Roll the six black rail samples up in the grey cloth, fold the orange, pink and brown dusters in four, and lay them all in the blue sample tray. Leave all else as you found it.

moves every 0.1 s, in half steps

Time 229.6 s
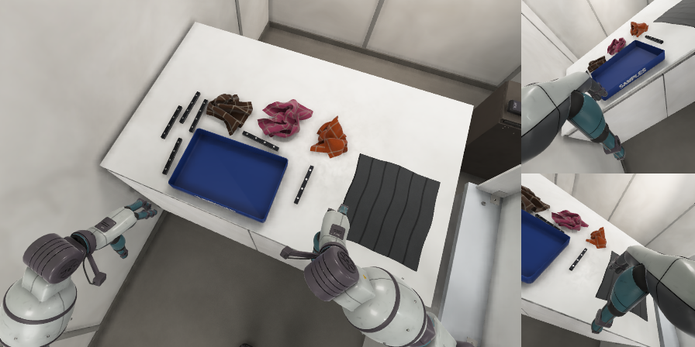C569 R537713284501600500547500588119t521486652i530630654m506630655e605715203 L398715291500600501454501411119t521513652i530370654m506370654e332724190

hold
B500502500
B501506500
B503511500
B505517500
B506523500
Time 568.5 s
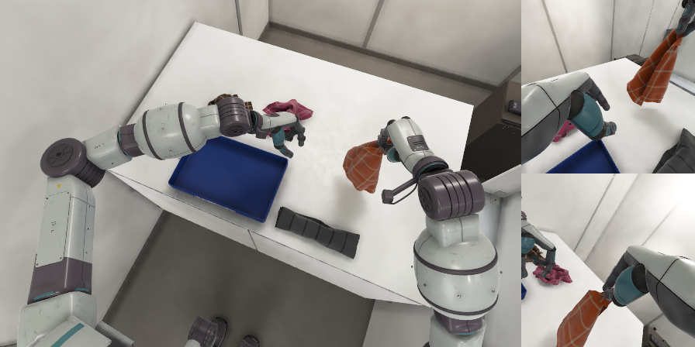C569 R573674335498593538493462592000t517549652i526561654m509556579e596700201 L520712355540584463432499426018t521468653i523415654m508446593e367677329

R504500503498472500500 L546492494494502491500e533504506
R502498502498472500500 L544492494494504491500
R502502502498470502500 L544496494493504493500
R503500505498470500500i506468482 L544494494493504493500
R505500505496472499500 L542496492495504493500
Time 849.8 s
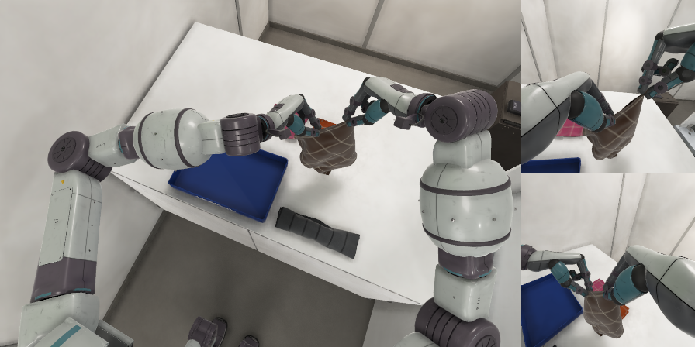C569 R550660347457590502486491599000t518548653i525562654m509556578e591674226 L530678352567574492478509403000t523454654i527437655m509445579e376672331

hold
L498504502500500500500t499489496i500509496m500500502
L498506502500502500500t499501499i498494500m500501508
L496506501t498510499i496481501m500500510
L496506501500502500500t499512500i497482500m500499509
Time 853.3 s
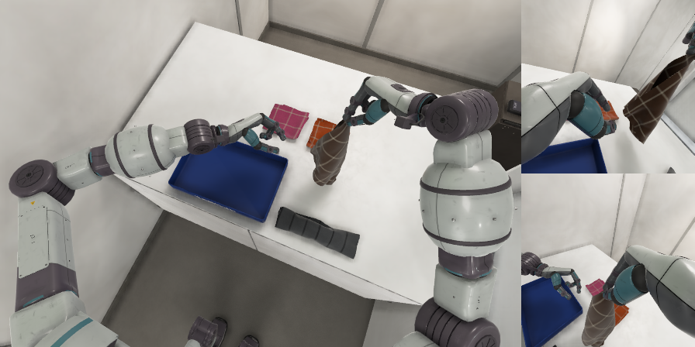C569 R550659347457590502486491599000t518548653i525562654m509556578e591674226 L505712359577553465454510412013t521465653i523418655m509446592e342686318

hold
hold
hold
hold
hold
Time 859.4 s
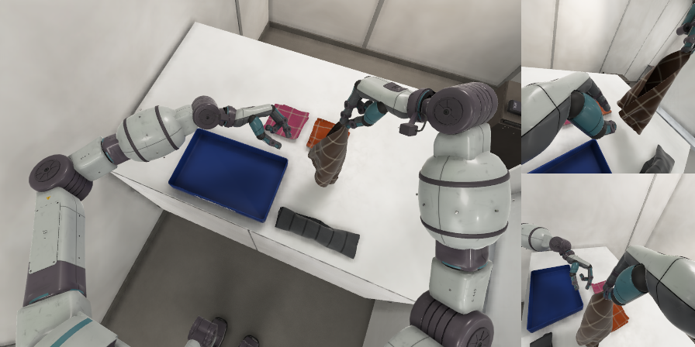C569 R548660345464593498461487591000t517549653i525562654m509556578e588674230 L509709362562556445432503427013t521465653i523418655m509446592e354688323

R493498495505478493500 L515492509499524506500
R493500495505478495500 L515494509499522506500
R493500495505478495500 L517490509499522506500
R493500495505478493500 L519492508499524506500
R493500495505478493500 L519490506499524506500
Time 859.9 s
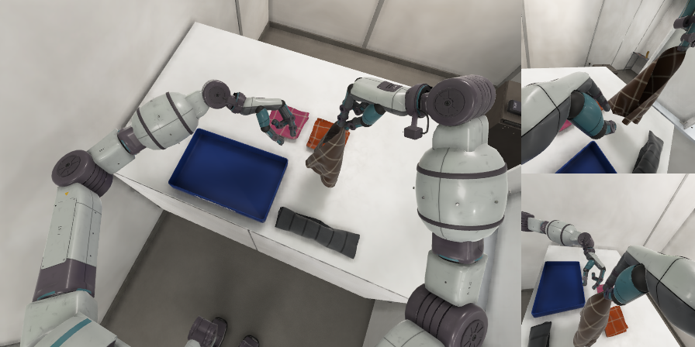C569 R546659344471595496443486581000t517549653i525562654m509556578e586673233 L512707364547558433419499442013t521465653i523418655m509446592e368689327

R493500493505480495500 L519494506499522506500
R493500493507480495500 L522494504499522508500
R493500493507480495500 L524494502499522508500
R495500493507478495500 L525494498501522506500
R495500495507478497500 L527494499501524506500
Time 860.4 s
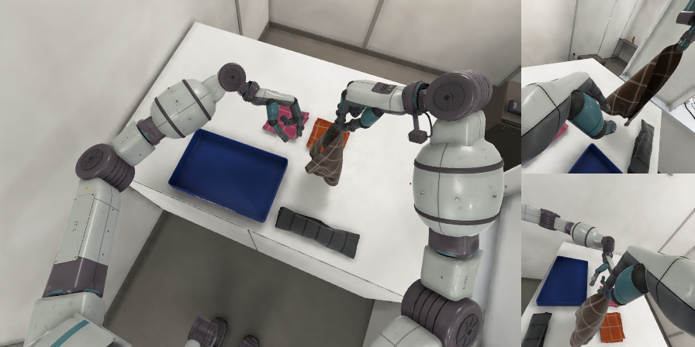C569 R545659342476597497429484568000t517550653i525562654m509556578e584673236 L517706364530559425409494459013t521465653i523418655m509446592e385687330

R495498495507480497500 L527492499501524506500e575474510
R495500493507480495500 L529494499501522508500
R495500493507480495500 L529496497501522508500
R495500493507480495500 L529496497501522506500
R495500495507480497500e495494507 L529496497501524506500
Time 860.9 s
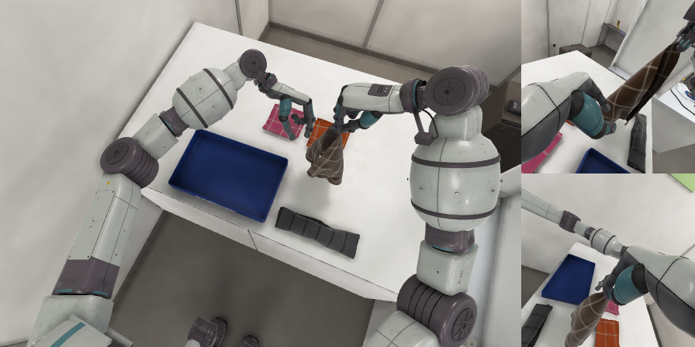C569 R544659340479598500417483553000t516550653i525562654m509556578e582673238 L523705363511560421403488478013t521465653i523418655m509446592e405682331

R495500493507480497500 L527496499502524509500
R495500493505480497500 L527494497502522509500
R497500493505484497500 L523494496501518506500
R496500497505488497500 L517496497501514504500
R496498497 L508498499
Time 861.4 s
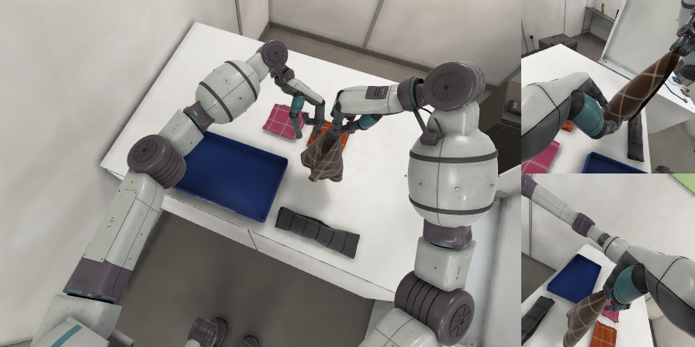C569 R543660339482598502410483539000t516550652i525562654m509556578e581672240 L528704362494561421402483495013t521465653i523418655m509446592e425676328

R498498500
hold
R498500500500498500500
R500500500
hold
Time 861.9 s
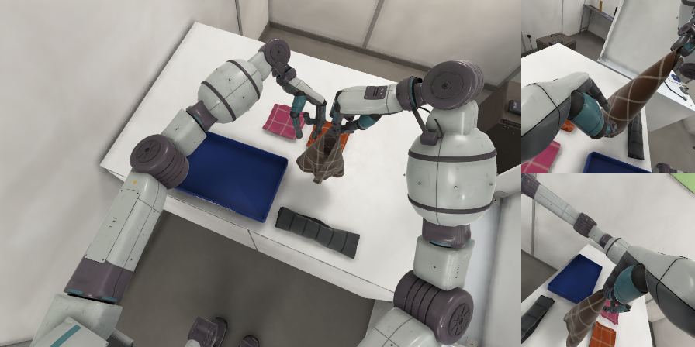C569 R542659339482598502409483538000t516550652i525562654m509556578e581672240 L529704362493561421402483496013t521465653i523418655m509446592e427675328

hold
hold
hold
hold
hold
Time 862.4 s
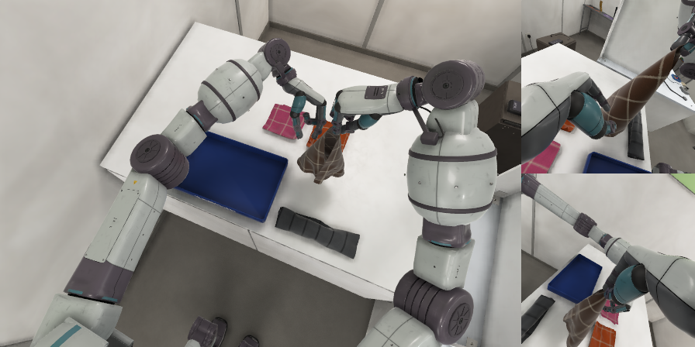C569 R543659339482598502409483538000t516550652i525562654m509556578e581672240 L529704362493561421402483496013t521465653i523418655m509446592e427675328

hold
hold
hold
hold
hold
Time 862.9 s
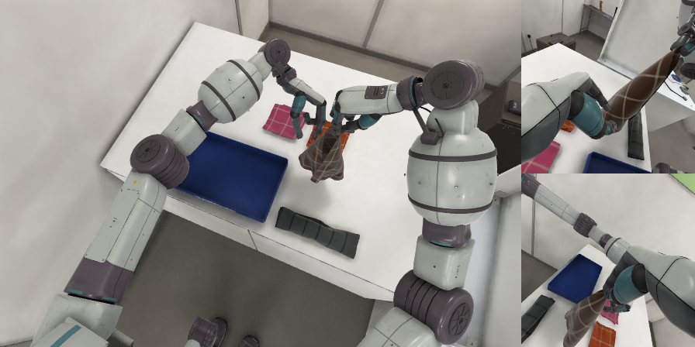C569 R543659339482598502409483538000t516550652i525562654m509556578e581672240 L529704362493561421402483496013t521465653i523418655m509446592e427675328

hold
hold
hold
hold
hold
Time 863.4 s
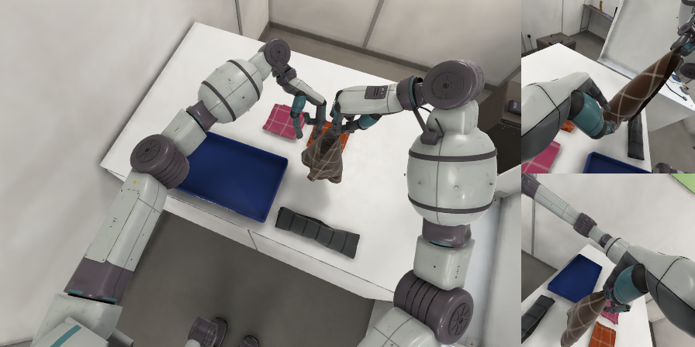C569 R543659339482598502409483538000t516550652i525562654m509556578e581672240 L529704362493561421402483496013t521465653i523418655m509446592e427675328

hold
hold
hold
hold
L492506497498494498500
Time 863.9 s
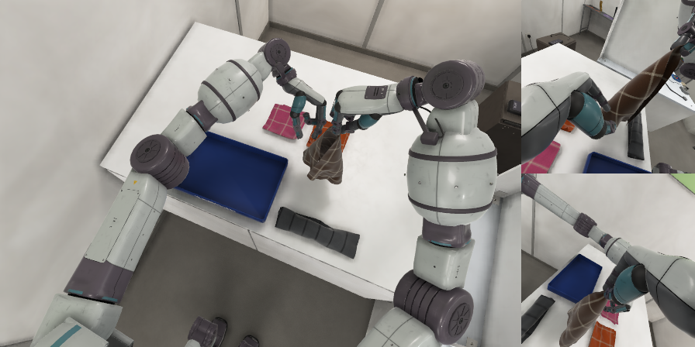C569 R543659339482598502409483538000t516550652i525562654m509556578e581672240 L529704362493561421402483496013t521465653i523418655m509446592e427675328

L486510489497486495500
L475518483496474491500
L469518478494468489500e360550511
L466522473494464489500
L471520468494462487500
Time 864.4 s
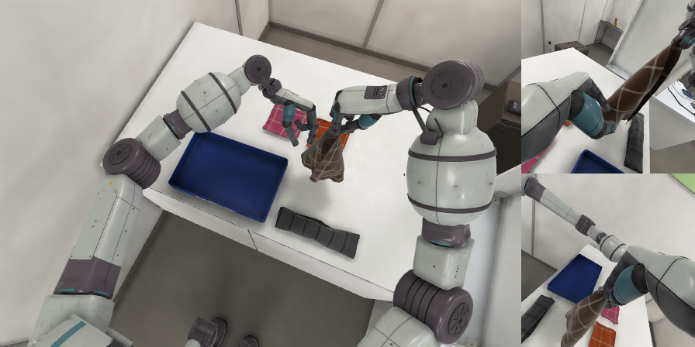C569 R542659339482598502409483538000t516550652i525562654m509556578e581672240 L525707359510559420403488479013t521465653i523418655m509446592e400685331

L480522466494464487500
L486520465496466489500
L490522464496468489500
L492520464496470489500
L494520464498472489500
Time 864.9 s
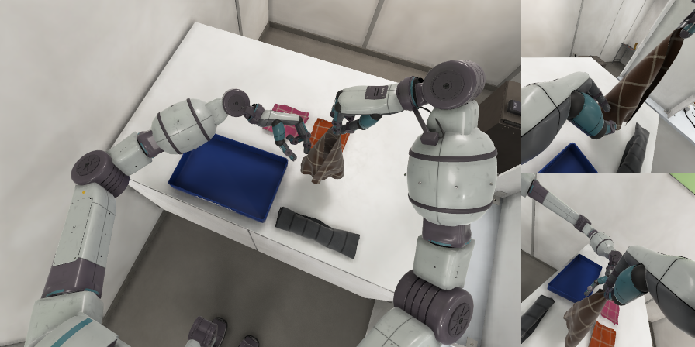C569 R543659339482598502409483538000t516550652i525562654m509556578e581672240 L522713350541554426414496450013t521465653i523418655m509446592e375694327

L496518465498472489500e436504484
L498518469498476491500e448500486
L498510477499484494500e463500489
L498506487500492498500
hold
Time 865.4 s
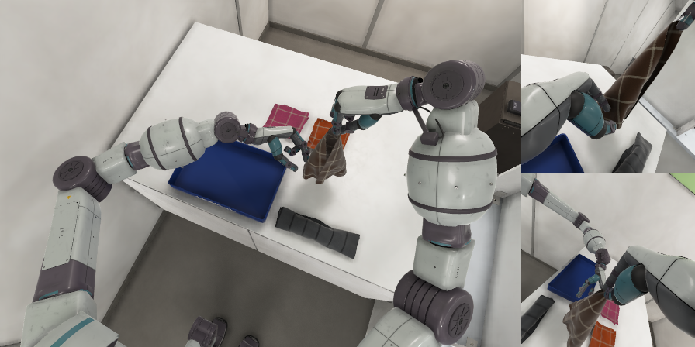C569 R542659339482598502409483538000t516550652i525562654m509556578e581672240 L522716344556551434424501436013t521465653i523418655m509446592e364695324

hold
L500502502
hold
hold
hold
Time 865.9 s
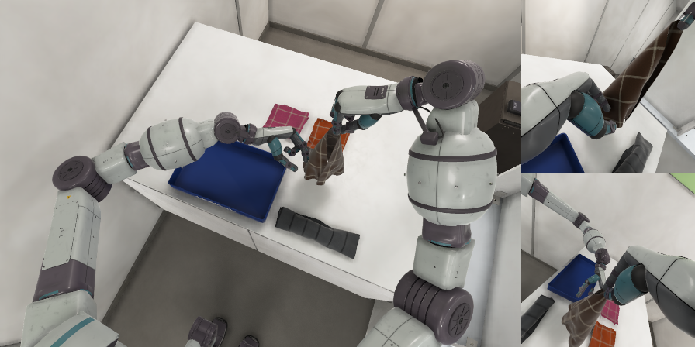C569 R543659339482598502409483538000t516550652i525562654m509556578e581672240 L522716344556551434424500435013t521465653i523418655m509446592e364695324

hold
hold
hold
hold
hold
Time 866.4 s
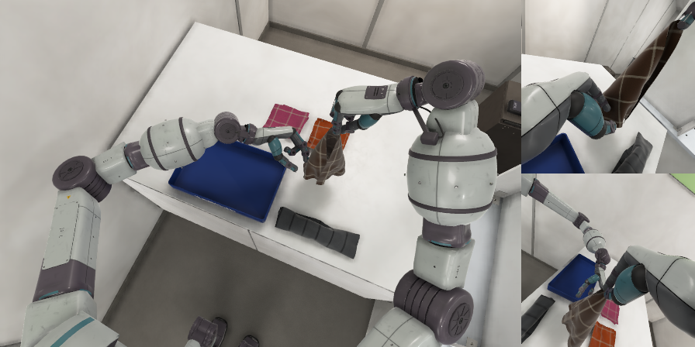C569 R543659339482598502409483538000t516550652i525562654m509556578e581672240 L522716344556551434424500436013t521465653i523418655m509446592e364695324

hold
hold
hold
hold
hold
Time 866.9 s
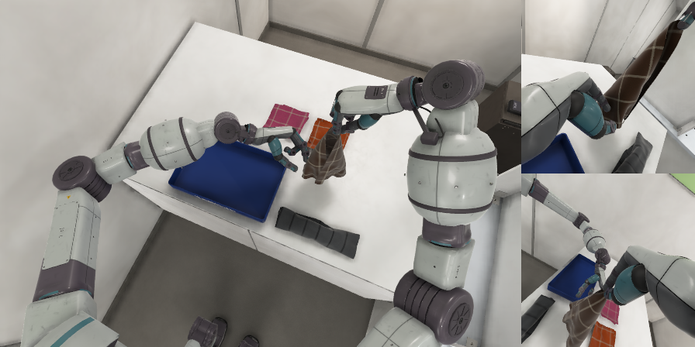C569 R543659339482598502409483538000t516550652i525562654m509556578e581672240 L522716344556551434424500436013t521465653i523418655m509446592e364695324

hold
hold
hold
hold
hold
hold
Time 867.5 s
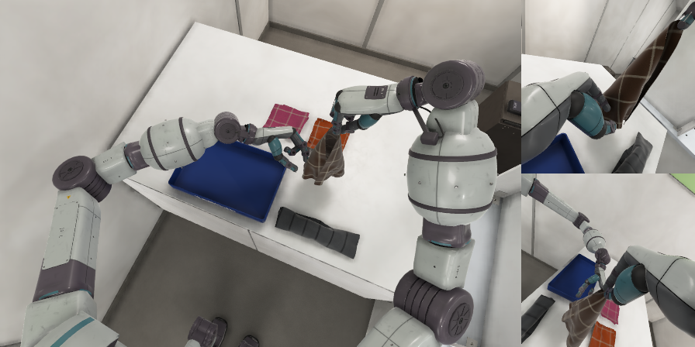C569 R543659339482598502409483538000t516550652i525562654m509556578e581672240 L522716344556551434424500436013t521465653i523418655m509446592e364695324

hold
hold
hold
hold
hold
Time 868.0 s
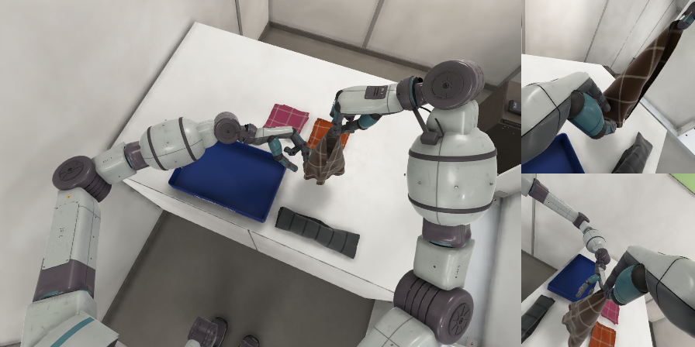C569 R543659339482598502409483538000t516550652i525562654m509556578e581672240 L522716344556551434424500436013t521465653i523418655m509446592e364695324

hold
hold
hold
hold
hold
hold
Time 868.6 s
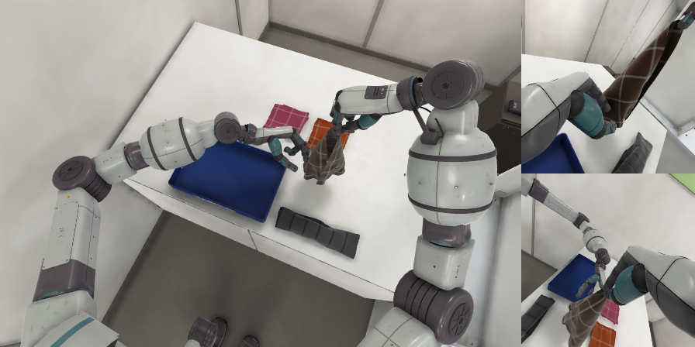C569 R543659339482598502409483538000t516550652i525562654m509556578e581672240 L522716344556551434424500436013t521465653i523418655m509446592e364695324

hold
hold
hold
hold
hold
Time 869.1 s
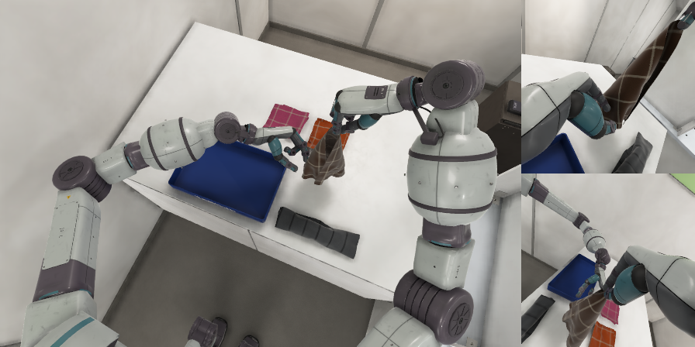C569 R543659339482598502409483538000t516550652i525562654m509556578e581672240 L522716344556551434424500436013t521465653i523418655m509446592e364695324

hold
hold
hold
hold
hold
hold
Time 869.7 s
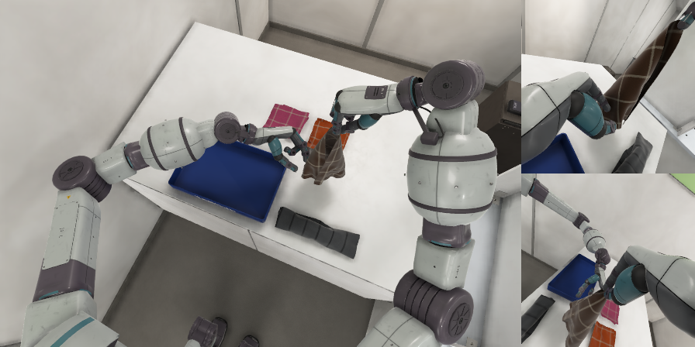C569 R543659339482598502409483538000t516550652i525562654m509556578e581672240 L522716344556551434424500436013t521465653i523418655m509446592e364695324

hold
hold
hold
hold
hold
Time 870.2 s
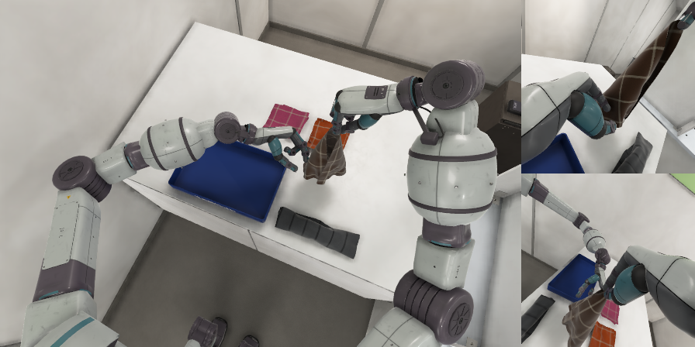C569 R543659339482598502409483538000t516550652i525562654m509556578e581672240 L522716344556551434424500436013t521465653i523418655m509446592e364695324

hold
hold
hold
hold
hold
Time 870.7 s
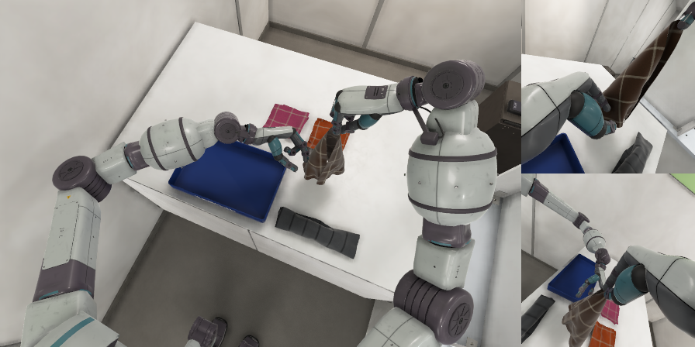C569 R543659339482598502409483538000t516550652i525562654m509556578e581672240 L522716344556551434424500436013t521465653i523418655m509446592e364695324

hold
hold
hold
hold
hold
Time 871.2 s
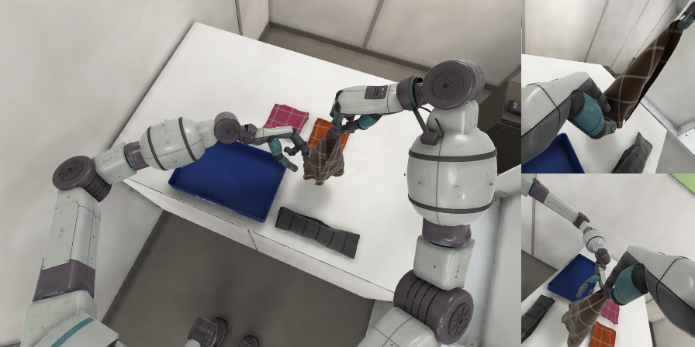C569 R543659339482598502409483538000t516550652i525562654m509556578e581672240 L522716344556551434424500436013t521465653i523418655m509446592e364695324

hold
hold
hold
hold
hold
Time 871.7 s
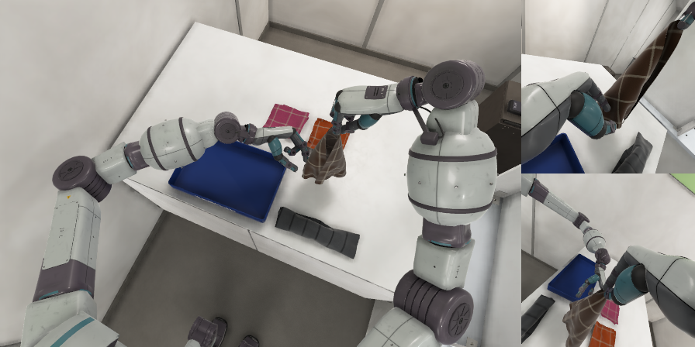C569 R543659339482598502409483538000t516550652i525562654m509556578e581672240 L522716344556551434424500436013t521465653i523418655m509446592e364695324

hold
hold
R500500500500502500500 L495498503498496498500
R500500500498504500500 L489494506498492498500
R500500500498504502500 L479492512500488500500
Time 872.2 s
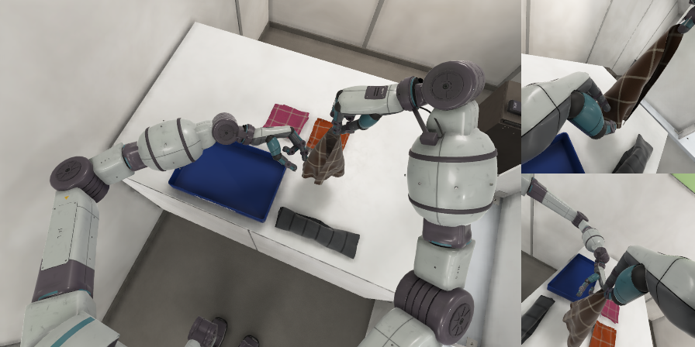C569 R543659339482598501410483540000t516550652i525562654m509556578e581672240 L521715345559550436426501433013t521465653i523418655m509446592e362694324

R500500500498506502500 L475488516500484500500
R502500500498506502500 L474488518498484500500
R502500502498508502500 L474488518498482498500
R504500503498510502500 L479490516500484498500
R504500503496512501500 L479494514500484500500
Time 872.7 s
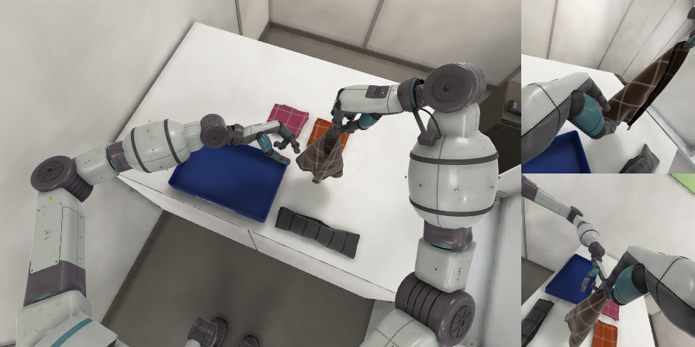C569 R543659340481598501413483546000t516550653i525562654m509556578e582672239 L515712349568549445436501423013t521465653i523418655m509446592e353689322

R504500503493514503500 L485494514500486500500
R504500503495516503500 L488496512498488500500
R504502503495516503500 L492500509498488500500e488476500
R502500502495516503500 L494502509500490500500e488478500
R502500502493516503500 L495498507500490500500e492480501
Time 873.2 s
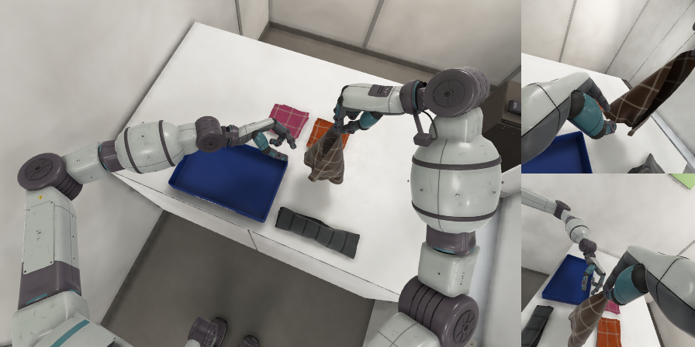C569 R543659340478598498421483558000t517549653i525562654m509556578e583673237 L512712353573548452445500417013t521465653i523418655m509446592e349683322

R502500502495516503500 L495502505500492500500e494484501
R504500503495516503500 L497500508500492500500e494486501
R504500503495516503500 L497502508500492498500
R504500503495516503500e510494490 L497502508500490500500
R502500502495516503500 L497500508500490500500
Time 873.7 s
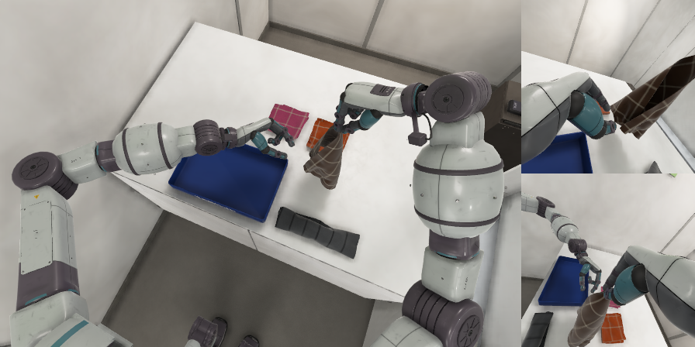C569 R544659341475597497430484570000t517549653i525562654m509556578e585673235 L512712355577548458452500413013t521465653i523418655m509446592e347681322

R502500500493516503500 L497498506500492500500
R502502500493514503500 L497502506500492500500
R504500503495512503500 L497500508500492498500
R502500502498510502500 L497502506
hold
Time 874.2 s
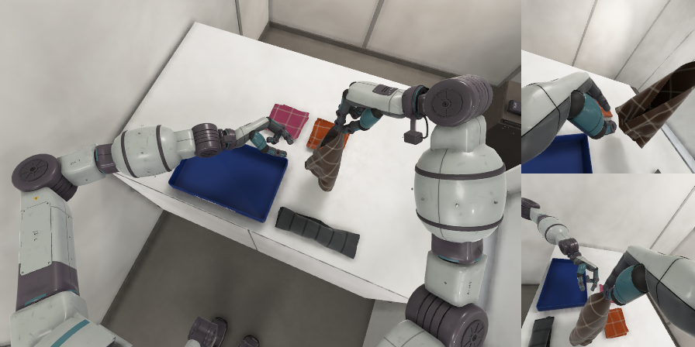C569 R544660341473596496438486578000t517549653i525562654m509556578e586673233 L511712356580547462456501410013t521465653i523418655m509446592e346683321

hold
hold
hold
hold
hold
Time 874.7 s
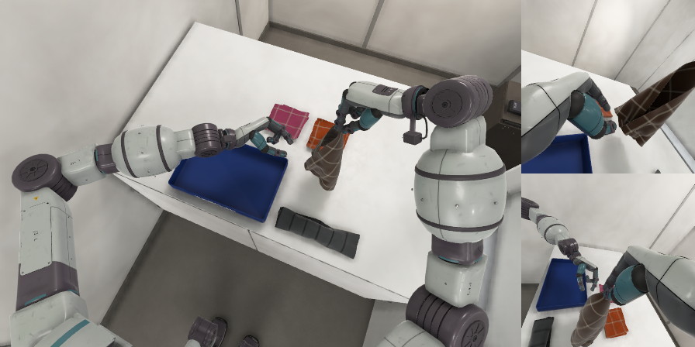C569 R544659341473596496439486578000t517549653i525562654m509556578e587673233 L511712356580547462456501410013t521465653i523418655m509446592e346683321

hold
hold
hold
hold
hold
